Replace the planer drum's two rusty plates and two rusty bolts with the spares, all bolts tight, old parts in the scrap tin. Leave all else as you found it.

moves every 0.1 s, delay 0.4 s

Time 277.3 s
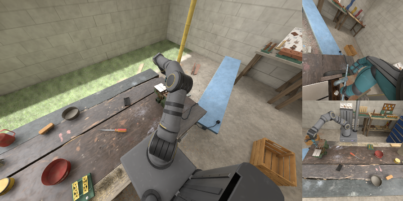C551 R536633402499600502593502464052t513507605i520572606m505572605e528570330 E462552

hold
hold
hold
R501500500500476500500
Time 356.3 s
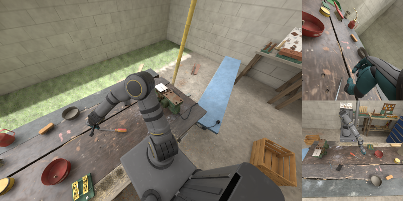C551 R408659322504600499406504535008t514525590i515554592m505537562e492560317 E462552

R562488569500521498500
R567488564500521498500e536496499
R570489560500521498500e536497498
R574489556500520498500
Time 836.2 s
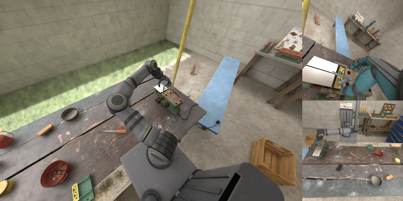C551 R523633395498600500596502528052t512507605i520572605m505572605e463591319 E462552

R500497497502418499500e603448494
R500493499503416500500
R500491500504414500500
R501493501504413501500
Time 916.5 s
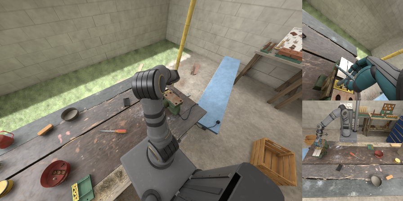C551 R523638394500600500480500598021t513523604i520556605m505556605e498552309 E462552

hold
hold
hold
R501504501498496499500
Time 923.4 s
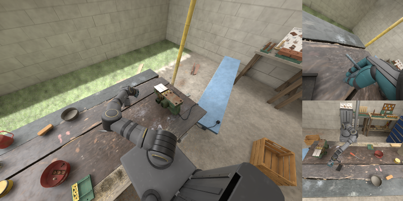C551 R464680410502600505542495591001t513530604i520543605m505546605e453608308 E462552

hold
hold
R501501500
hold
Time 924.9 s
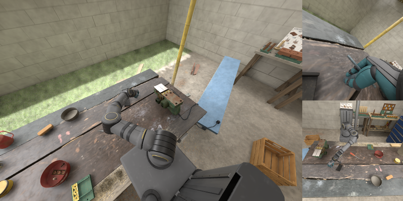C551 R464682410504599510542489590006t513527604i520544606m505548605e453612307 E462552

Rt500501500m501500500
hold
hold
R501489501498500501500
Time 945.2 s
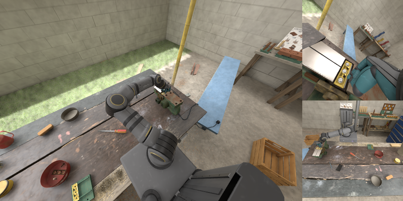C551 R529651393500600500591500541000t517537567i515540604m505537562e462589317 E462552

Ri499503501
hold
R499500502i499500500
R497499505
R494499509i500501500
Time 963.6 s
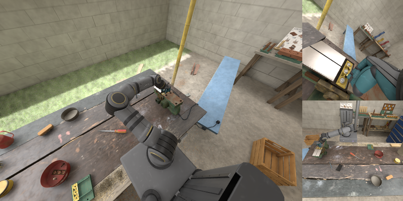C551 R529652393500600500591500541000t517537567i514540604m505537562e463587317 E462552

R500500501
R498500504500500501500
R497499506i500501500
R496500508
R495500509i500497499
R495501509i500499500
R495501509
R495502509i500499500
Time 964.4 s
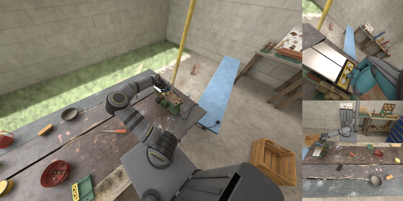C551 R528651394500600500591500541000t517537567i514542605m505537562e463587317 E462552

R495503508
hold
R498500503
R499495501
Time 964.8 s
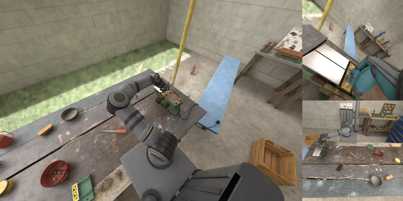C551 R526652396499600500591501541000t517537567i514541605m505537562e463588318 E462552

R502490498
R506486491
R510486485
R509490486
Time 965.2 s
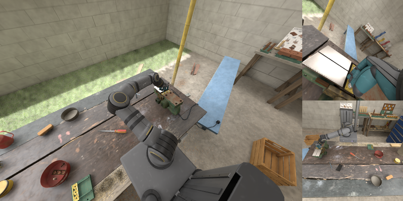C551 R525652398499600500591501541000t517537567i514540605m505537562e464589319 E462552

hold
hold
hold
hold
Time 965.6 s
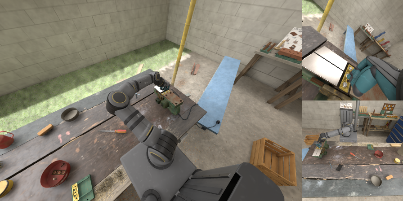C551 R527649395499600500591500541000t517537567i514540605m505537562e464586317 E462552

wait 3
R501506499
R502511497
R503511497
hold
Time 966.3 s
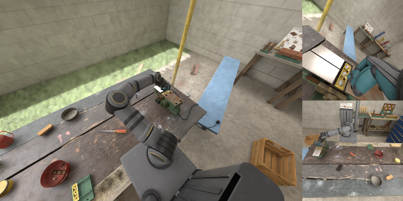C551 R528648394499600500591501541000t517537567i514540605m505537562e464585316 E462552

R501503499
hold
hold
R500500500
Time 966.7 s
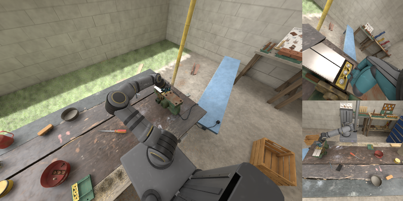C551 R529650393499600500591500541000t517537567i514540605m505537562e463585316 E462552

R500501500
R500502500
hold
R500502501
R500502501
R500503501
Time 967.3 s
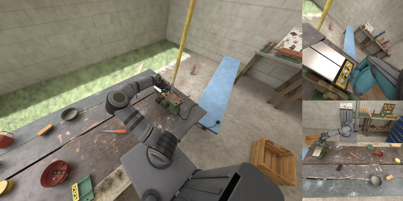C551 R529651393499600500591501541000t517537567i514540605m505537562e463585316 E462552

R500503500
R500500500
hold
hold
Ri500501500
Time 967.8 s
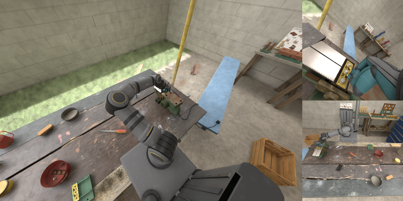C551 R529652393499600500591500541000t517537567i514540605m505537562e463586317 E462552

hold
hold
R499499503i500502501
R497499506i499503501
R496499508
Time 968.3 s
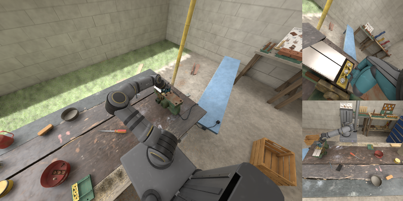C551 R529652393499600500591500541000t517537567i514540605m505537562e463585317 E462552

R495500509i500498499
R495501509
R494502509
R495503509
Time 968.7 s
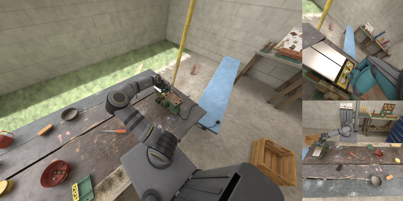C551 R528651393499600500591501541000t517537567i514542605m505537562e463586317 E462552

R495503508i500501501
R496503506
R498501504
R499496502i500502501
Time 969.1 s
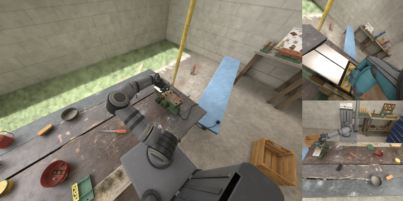C551 R527652396499600500591501541000t517537567i515538604m505537562e464587318 E462552

R501491499
R505486492
R510485485
R510487485
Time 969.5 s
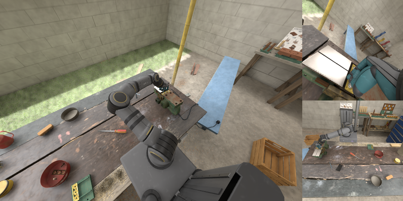C551 R525652398499600500591501541000t517537567i515539604m505537562e464588319 E462552

hold
R503497495500500499500
R501499499
hold
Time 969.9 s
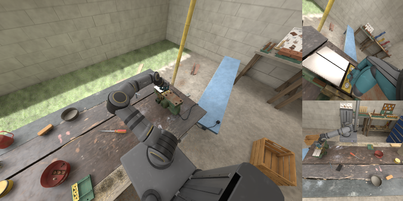C551 R526649396499600500591501541000t517537567i515541605m505537562e464586317 E462552

hold
hold
hold
hold
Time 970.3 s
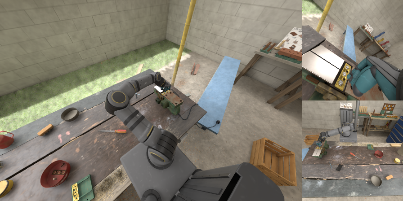C551 R528648394500600500591500541000t517537567i515541605m505537562e464584316 E462552

R501506499
R502512497
R502513497
hold
R501504499
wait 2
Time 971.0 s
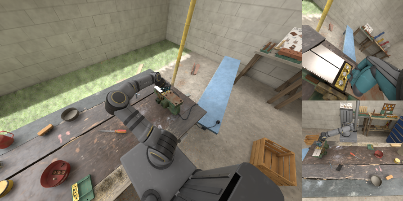C551 R528649394500600500591500541000t517537567i515541605m505537562e464585316 E462552

hold
hold
R500501500
hold
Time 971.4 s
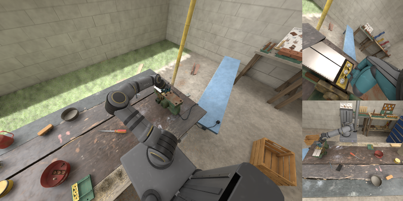C551 R529651393500600500591500541000t517537567i515541605m505537562e463585316 E462552

R500502500
R500503501
R500503501
R500503501
R500500500
hold
Ri499500500
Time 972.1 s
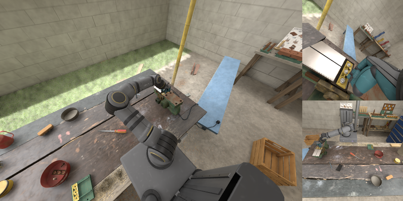C551 R529652393500600500591500541000t517537567i515541605m505537562e463585316 E462552

Ri499500500
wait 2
R498499503
R496499506
R495499508
R495500509
R495501509
R495502509
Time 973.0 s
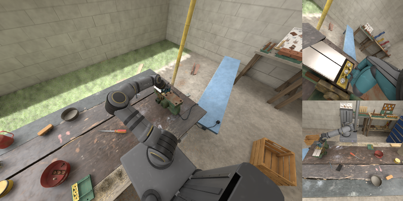C551 R528652393500600500591500541000t517537567i514540605m505537562e463585316 E462552

R495503509500501501500
R495503508
R496503506
R498501504500500500500
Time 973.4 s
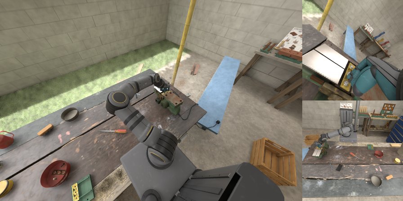C551 R527652396500600500591500541000t517537567i514540605m505537562e464586317 E462552

R499496502
R501490499
R505486492
R510484485
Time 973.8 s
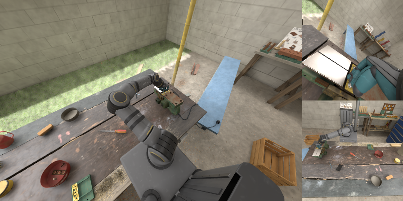C551 R525653398500600500592500540000t517537567i514540605m505537562e464588319 E462552

R510488485
hold
hold
hold
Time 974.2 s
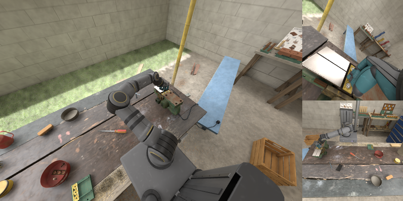C551 R526650397500600500591500540000t517537567i514540605m505537562e464587318 E462552

hold
R501506499
R501512499
R501513498
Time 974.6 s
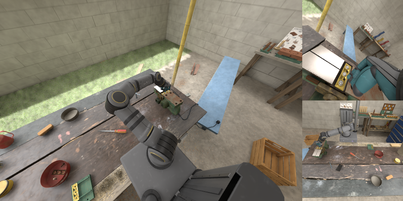C551 R528648394500600500591500540000t517537567i514540605m505537562e464584316 E462552

R501509499
hold
hold
hold
hold
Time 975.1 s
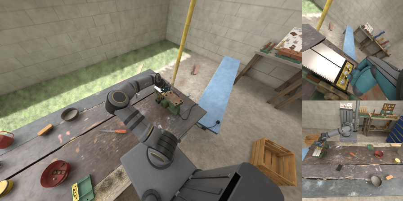C551 R528650393500600500591500540000t517537567i514540605m505537562e464584316 E462552

hold
R500501500
R500502500
R500503500
hold
R500503500
hold
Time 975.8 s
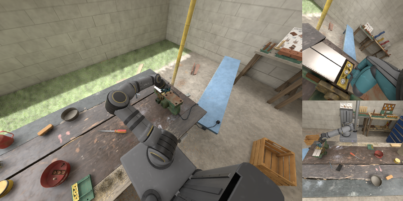C551 R528651393500600500591500540000t517537567i514540605m505537562e464585317 E462552

R500504500
R500500501
Ri500501500
hold
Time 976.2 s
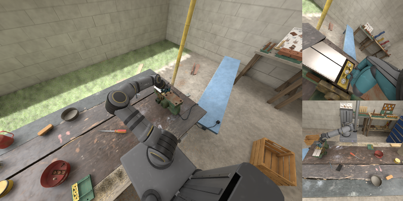C551 R528652393500600500591500540000t517537567i514540604m505537562e464585317 E462552

hold
hold
Ri500501500
hold
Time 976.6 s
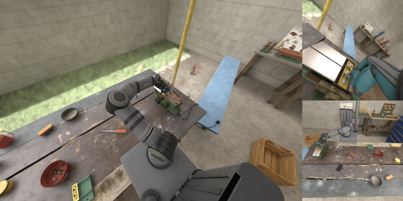C551 R528652393500600500591500540000t517537567i515539604m505537562e464585317 E462552

Ri500501500
R499500502500499500500i499503501
R497500504
R495500507i499504501
R494501509i500501500
R494502510i500501500
R494503510
R495504508
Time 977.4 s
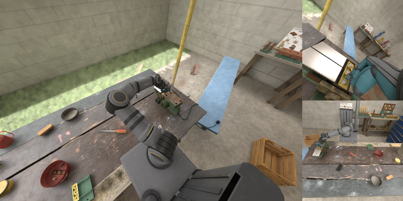C551 R528652394500600500591500541000t517537568i515538604m505537562e464585317 E462552

R496503506
Ri499503501
hold
Ri499504501
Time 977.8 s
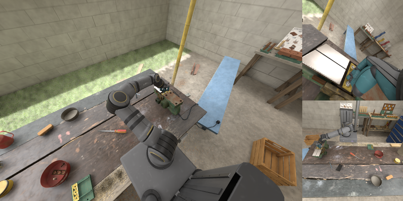C551 R526652396500600500591500541000t517537568i515538604m505537562e464586318 E462552

Ri500503501
hold
Ri499503501
hold
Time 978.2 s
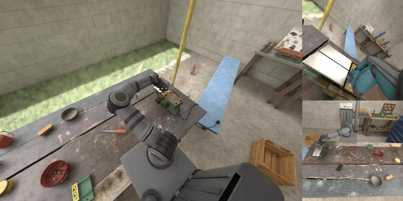C551 R525653398500600500591500541000t517537568i515538604m505537562e464587319 E462552

R501499500i499504501
R501495500i499504501
R502489498i499504501
R506483491
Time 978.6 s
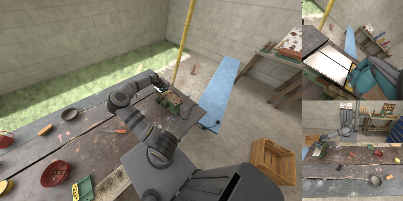C551 R525653398500600500591500541000t517537568i515538604m505537562e464587319 E462552

R510482486i500502501
R509487487
Ri500501500
hold
